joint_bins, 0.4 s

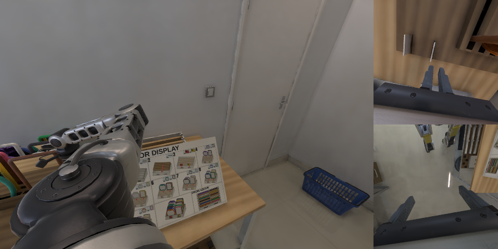R joints 127 37 -90 112 -54 98 -102, 324 -110 404, 0 0 -100, 0 100 0, 110. L joints 91 64 107 84 87 73 21, -54 663 112, 0 0 -100, 21 98 0, 14. Torso joints 476. Base. Head 55 25. Camera 93 76 562, 52 74 -42, 82 -57 0

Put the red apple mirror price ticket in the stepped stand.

128 128 128 128 128 128 128 255 128 144 135 131 129 121 107 32 128 128 128 128 128 128
